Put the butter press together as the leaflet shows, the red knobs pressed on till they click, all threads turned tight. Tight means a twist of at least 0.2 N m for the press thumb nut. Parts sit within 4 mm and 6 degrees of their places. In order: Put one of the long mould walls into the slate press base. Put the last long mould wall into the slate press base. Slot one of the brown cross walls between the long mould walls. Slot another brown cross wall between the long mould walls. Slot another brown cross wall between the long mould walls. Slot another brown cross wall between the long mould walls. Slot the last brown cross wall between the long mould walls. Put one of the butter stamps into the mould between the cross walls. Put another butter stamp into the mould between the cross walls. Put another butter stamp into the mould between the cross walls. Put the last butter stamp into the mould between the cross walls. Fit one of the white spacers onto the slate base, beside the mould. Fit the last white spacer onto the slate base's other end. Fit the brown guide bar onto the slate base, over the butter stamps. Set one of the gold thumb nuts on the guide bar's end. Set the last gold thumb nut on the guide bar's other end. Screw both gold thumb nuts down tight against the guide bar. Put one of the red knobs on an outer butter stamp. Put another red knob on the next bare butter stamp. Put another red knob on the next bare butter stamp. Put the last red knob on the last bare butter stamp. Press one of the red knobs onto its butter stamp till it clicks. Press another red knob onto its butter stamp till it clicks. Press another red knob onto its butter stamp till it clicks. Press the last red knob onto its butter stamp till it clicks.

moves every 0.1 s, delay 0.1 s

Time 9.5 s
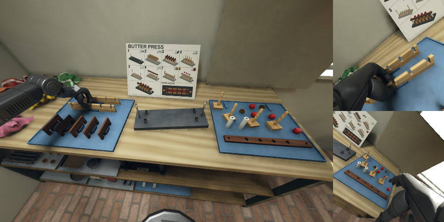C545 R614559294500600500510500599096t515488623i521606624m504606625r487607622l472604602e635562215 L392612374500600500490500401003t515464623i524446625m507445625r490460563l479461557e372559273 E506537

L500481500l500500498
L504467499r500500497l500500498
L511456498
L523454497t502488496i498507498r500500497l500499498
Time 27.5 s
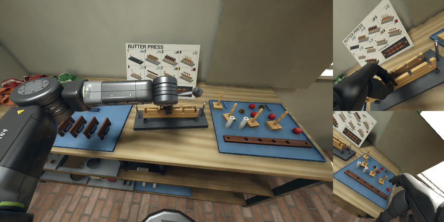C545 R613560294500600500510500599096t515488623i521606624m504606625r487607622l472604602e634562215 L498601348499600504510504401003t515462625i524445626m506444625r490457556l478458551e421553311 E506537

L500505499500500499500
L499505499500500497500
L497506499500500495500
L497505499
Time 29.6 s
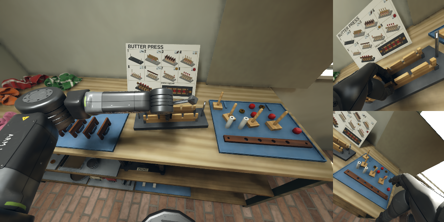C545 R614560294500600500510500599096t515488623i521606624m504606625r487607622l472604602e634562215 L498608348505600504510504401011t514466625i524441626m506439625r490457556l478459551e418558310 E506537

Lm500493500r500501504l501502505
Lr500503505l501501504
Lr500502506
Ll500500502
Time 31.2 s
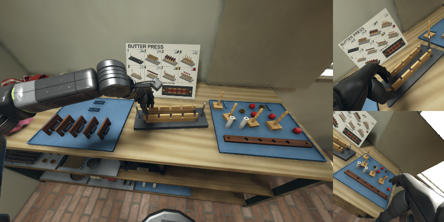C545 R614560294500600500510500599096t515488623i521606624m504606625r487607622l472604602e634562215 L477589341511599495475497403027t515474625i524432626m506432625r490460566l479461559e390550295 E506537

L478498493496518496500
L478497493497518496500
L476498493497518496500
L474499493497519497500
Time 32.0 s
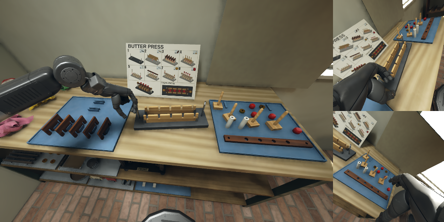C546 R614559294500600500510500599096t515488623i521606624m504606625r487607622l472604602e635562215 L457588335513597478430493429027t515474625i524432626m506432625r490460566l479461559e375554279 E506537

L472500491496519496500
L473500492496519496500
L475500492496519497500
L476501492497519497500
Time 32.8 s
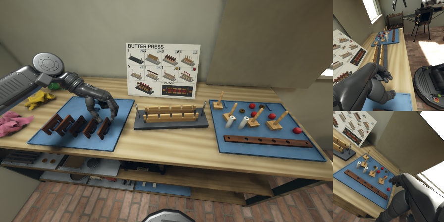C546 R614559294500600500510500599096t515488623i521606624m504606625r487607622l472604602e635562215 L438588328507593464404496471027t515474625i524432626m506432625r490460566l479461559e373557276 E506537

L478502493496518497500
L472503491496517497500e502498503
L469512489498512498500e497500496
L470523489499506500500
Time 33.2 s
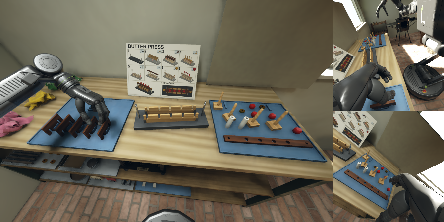C545 R614559294500600500510500599096t515488623i521606624m504606625r487607622l472604602e635562215 L428590325502591458400500496027t515474625i524432626m506432625r490460566l479461559e374558278 E506537

L479523492
L491511496
hold
hold
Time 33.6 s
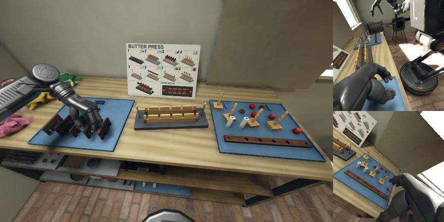C545 R614560294500600500510500599096t515488623i521606624m504606625r487607622l472604602e635562215 L421597323500590457400500499027t515474625i524432626m506432625r490460566l479461559e372559274 E506537

hold
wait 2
L500499501
hold
hold
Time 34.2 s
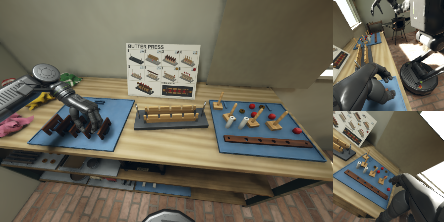C545 R614560294500600500510500599096t515488623i521606624m504606625r487607622l472604602e635562215 L422597323500590457400500499027t515474625i524432626m506432625r490460566l479461559e372559274 E506537

hold
B501502497
B505508486
L500500500 B510518470
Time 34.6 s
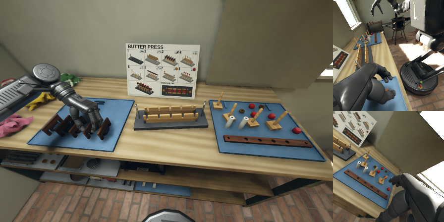C545 R614560294500600500510500599096t515488623i521606624m504606625r487607622l472604602e634562215 L421597323500591458400499499027t515474625i524432626m506432625r490460566l479461559e372559275 E506537

B514525459
B514524462
B509515476
hold
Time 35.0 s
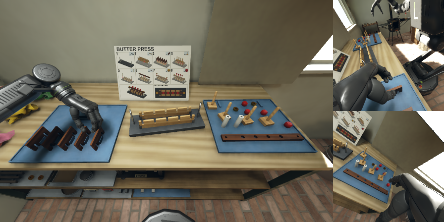C546 R614559294500600500510500599096t515488623i521606624m504606625r487607622l472604602e636562214 L422598323501590457400500499027t515474625i524432626m506432625r490460566l479461559e374559274 E506537

hold
L504495496501500500500
hold
hold
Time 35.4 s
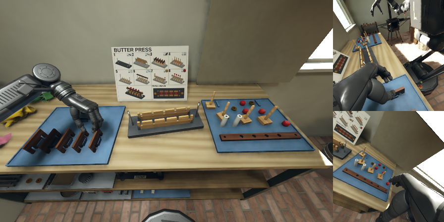C545 R614560294500600500510500599096t515488623i521606624m504606625r487607622l472604602e634562215 L421597323500591458400500499027t515474625i524432626m506432625r490460566l479461559e372560275 E506537

hold
hold
hold
L500501499
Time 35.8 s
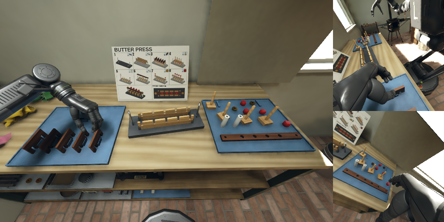C545 R614560294500600500510500599096t515488623i521606624m504606625r487607622l472604602e635562215 L422597323501591458400500499027t515474625i524432626m506432625r490460566l479461559e372559274 E506537

L499510499
L499519499
L499516499
L499508500
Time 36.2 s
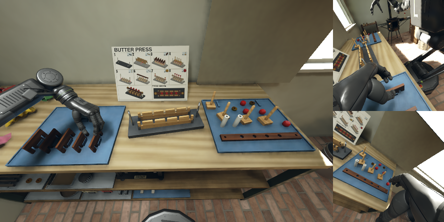C545 R614560294500600500510500599096t515488623i521606624m504606625r487607622l472604602e635562215 L421603323501590457400500499027t515474625i524432626m506432625r490460566l479461559e372561274 E506537

L500501500
hold
hold
hold
hold
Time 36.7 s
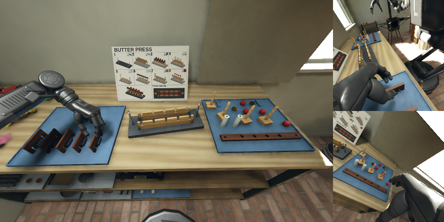C545 R614560294500600500510500599096t515488623i521606624m504606625r487607622l472604602e635562215 L421603323501591458400500499027t515474625i524432626m506432625r490460566l479461559e372561274 E506537

L500511499
L501522498t500495500i500505500m500503500
L501524498t500493500i500507500m500505500
L500516499t500493500i500507500m500505500
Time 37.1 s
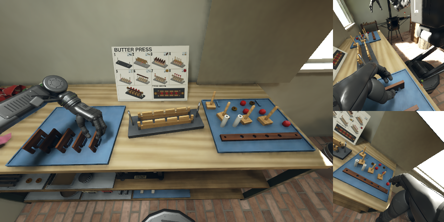C545 R614560294500600500510500599096t515488623i521606624m504606625r487607622l472604602e635562215 L422610322501590457400500499020t515471625i524436626m506435626r490460566l479461559e373563274 E506537

Lt500493499i500507499m500505499
Lt500494499i500507499m500505499
L500499499t500494500i500506500m500505500
Lt500498500i499505500m500504500
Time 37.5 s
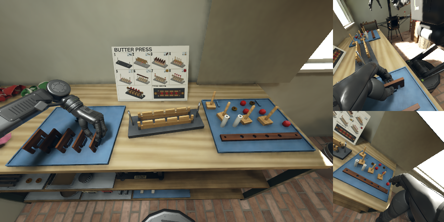C545 R614560294500600500510500599096t515488623i521606624m504606625r487607622l472604602e635562215 L422612323501591458400500499007t515464625i524444626m506441625r490460566l479461559e373564274 E506537

Lt500501500i499500500m500504501
Lm500505500
Lm500505500
Lt500494499i500503499m500501499
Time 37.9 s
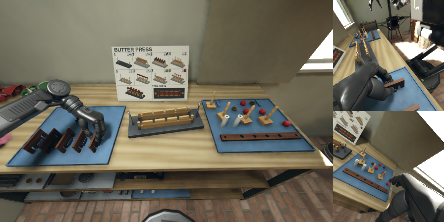C545 R614560294500600500510500599096t515488623i521606624m504606625r487607622l472604602e635562215 L422612322501591458400500499007t515466625i523444626m506445626r490460566l479461559e373564274 E506537

Lt501488497i499506498m500502498r500500499l500500499
Lt501483495i499508498m499504497r500500497l500500497
Lt502484494i498508497m499507496
L500493500i498509497r500500497
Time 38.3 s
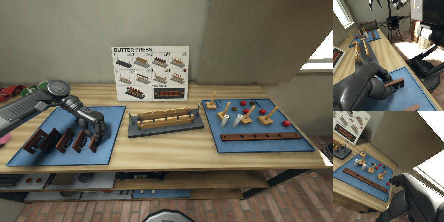C545 R614560294500600500510500599096t515488623i521606624m504606625r487607622l472604602e635562215 L422612322501591458400500499003t515463625i524445626m506445625r490460563l479460557e373564274 E506537

L500482500r500500497l501499498
L502468500m500507497l501499498
L505455500r500500497l501499498
L512451501r500500497l500500498e502485505
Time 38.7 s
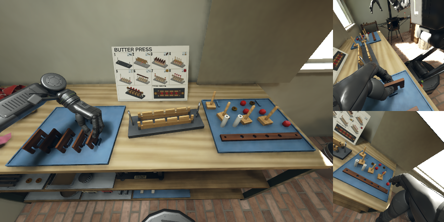C545 R614559294500600500510500599096t515488623i521606624m504606625r487607622l472604602e635562215 L423601323501591458400500499003t515463624i524446626m506445625r490460560l479459555e373561274 E506537

L523452502
L534462504500499500500r500499498l500500498
L544471505500498500500
L549482505500497500500
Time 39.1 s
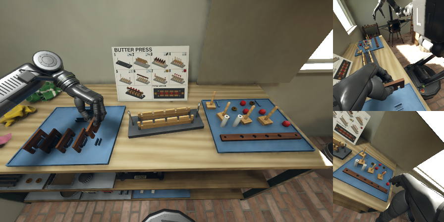C545 R614560294500600500510500599096t515488623i521606624m504606625r487607622l472604602e635562215 L435585324501591458400500498003t515463624i524446626m506445625r491459558l479459552e376557280 E506537

L553490505r499499499l500499499
L553496506500498500500e521499524
L554498508500498499500e524497526
L552499509500497499500r500499499e526497525
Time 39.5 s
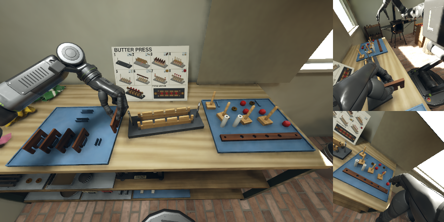C545 R614560294500600500510500599096t515488623i521606624m504606625r487607622l472604602e635562215 L454582326501591458400499495003t515463624i524446626m506445625r490458557l478459551e382557288 E506537

L552499511e530499526
L551499513500498500500e533498526
L551500515500498500500
L550499517501497500500
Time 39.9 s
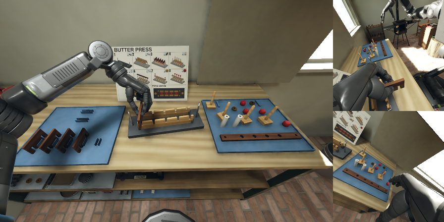C546 R614559294500600500510500599096t515488623i521606624m504606625r487607622l472604602e634562215 L479582332503590457400499492003t515463624i524446626m506445625r490458556l478458551e399555301 E506537

L549499519
L548499521501498499500
L548499522500498499500e548494518
L546500523500497500500
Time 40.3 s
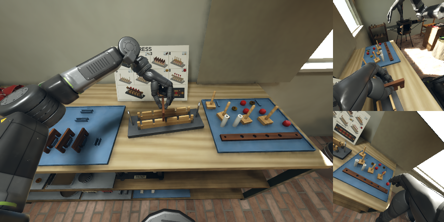C546 R614559294500600500510500599096t515488623i521606624m504606625r487607622l472604602e634562215 L499582341504590457401500489003t515463624i524446626m506445625r490458556l478458551e417554310 E506537

L546501524501497500500
L546505524501497500500
L544508524
L533517519
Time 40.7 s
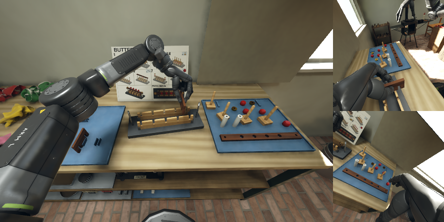C545 R613560294500600500510500599096t515488623i521606624m504606625r487607622l472604602e634562215 L518584351505590457401499486003t515463624i524446626m506445625r490458556l478458551e441553314 E506537

L517527509
L503527502
L497515500
L498504500
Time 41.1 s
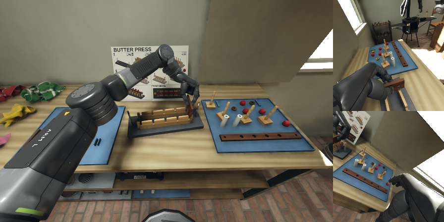C546 R613560294500600500510500599096t515488623i521606624m504606625r487607622l472604602e634562215 L523593353505590457401499486003t515463624i524446626m506445625r490458556l478458551e447557313 E506537

hold
hold
L499499499
hold
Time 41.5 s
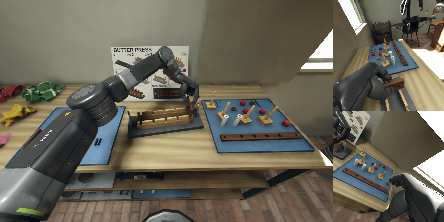C545 R613560294500600500510500599096t515488623i521606624m504606625r487607622l472604602e634562215 L523594353506590458401499486003t515463624i524446626m506445625r490458556l478458551e447558313 E506537

hold
hold
hold
L498498498
hold
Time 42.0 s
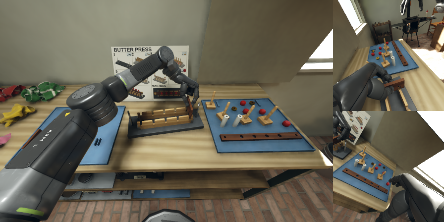C545 R613560294500600500510500599096t515488623i521606624m504606625r487607622l472604602e634562215 L523594353506590458401499486003t515463624i524446626m506445625r490458556l478458551e447558313 E506537

hold
hold
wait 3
L499501499500497497500e490501500
L499503499499494495500
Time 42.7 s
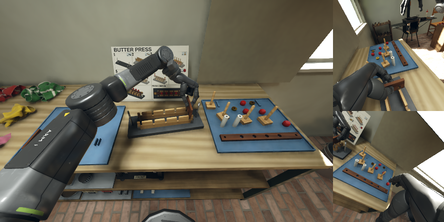C545 R613560294500600500510500599096t515488623i521606624m504606625r487607622l472604602e634562215 L523594353507590458401501484003t515463624i524446626m506445625r490458556l478458551e445558313 E506537

L497502499499495496500t502485495i498509496m499506497r500499499
L498500499
L499501499
L500504499
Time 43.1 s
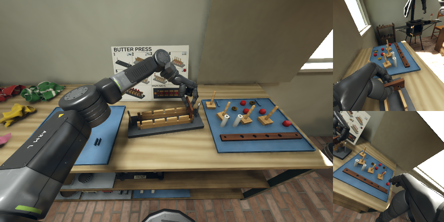C546 R613559294500600500510500599096t515488623i521606624m504606625r487607622l472604602e634562215 L523595353512590457402504480003t515463624i523446625m506445625r490457556l478458551e442559313 E506537

L500506499
L499506499
L499504499
L499502499
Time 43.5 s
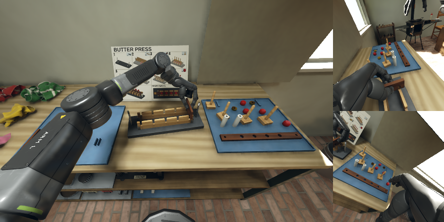C546 R613559294500600500510500599096t515488623i521606624m504606625r487607622l472604602e634562215 L523598353512590457402504480003t515463624i523446625m506445625r490457556l478458551e442561313 E506537

L499501499
hold
hold
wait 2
L499503499
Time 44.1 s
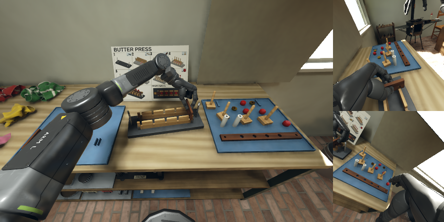C546 R613559294500600500510500599096t515488623i521606624m504606625r487607622l472604602e634562215 L523598353512590457402504480003t515463624i523446625m506445625r490457556l478458551e442561313 E506537

L499508499
L499509499500500501500
L499507499
L499506499
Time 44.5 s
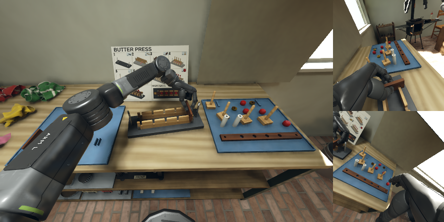C546 R613559294500600500510500599096t515488623i521606624m504606625r487607622l472604602e634562215 L523601353512590457402503480003t515463624i523446625m506445625r490457556l478458551e443563313 E506537

L499506499
L499504499
L499502499
hold
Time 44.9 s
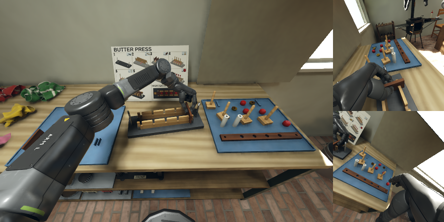C546 R613559294500600500510500599096t515488623i521606624m504606625r487607622l472604602e634562215 L523604353512590457402503480003t515463624i523446625m506445625r490457556l478458551e443564313 E506537

hold
hold
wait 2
L499504499
L499509499
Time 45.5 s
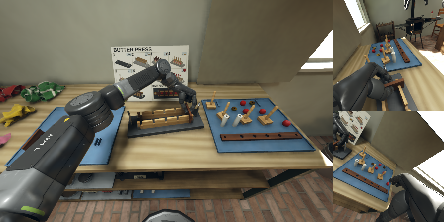C546 R613559294500600500510500599096t515488623i521606624m504606625r487607622l472604602e634562215 L523604353512590457402503480003t515463624i523446625m506445625r490457556l478458551e443564313 E506537

L499509499
L499505499t502489497i499507497m500505498
L499502499t501496499i500502499m500502499
L499501499t500501500i500499500m500499500
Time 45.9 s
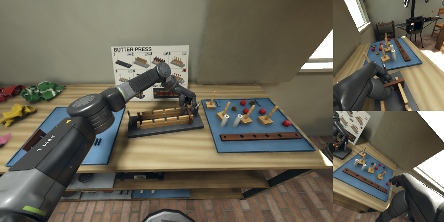C546 R613559294500600500510500599096t515488623i521606624m504606625r487607622l472604602e634562215 L523608353512590457402503480004t514464625i524446625m506445625r490457556l478458551e443566313 E506537

Li499498500m500498500
Lt500502500i499498500m500498500
Lt500502500i500498500m500498500
Lt500505500i500493500m500495500r500501501l500501501
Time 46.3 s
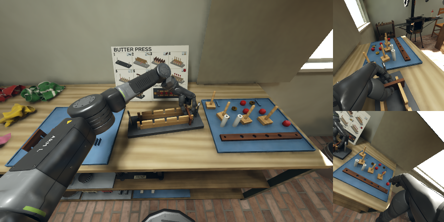C546 R613559294500600500510500599096t515488623i521606624m504606625r487607622l472604602e634562215 L523608353512590457402503480009t514466625i523443625m506442625r490457556l478458551e443566313 E506537

Lt500508500i500490500m500491500r500501502l500501504
Li500491500m500492500r500502506l500501503
Lr500501504l501501506
Lt501501500r500503504
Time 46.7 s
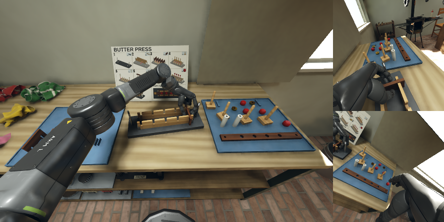C546 R613559294500600500510500599096t515488623i521606624m504606625r487607622l472604602e634562215 L523608353511590457402503480025t514474625i523434625m506434625r490459561l478460555e443566313 E506537

L499491499r500502503
L499478499i501499500r500501503l500500502
L492467496
L479463490r500500502l500501501e471482501
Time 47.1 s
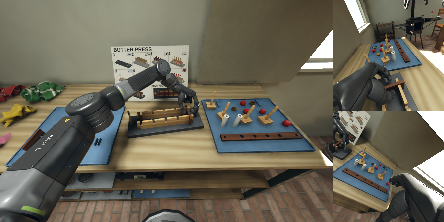C546 R613559294500600500510500599096t515488623i521606624m504606625r487607622l472604602e634562214 L523603353512590457402503480026t515474625i524433625m506433625r490461564l479460559e443565313 E506537

L465469484502501500500r500500502e454485497
L454478479505502500500r500499501e443490492
L449487476507503501500r500499501
L447493475507503501500
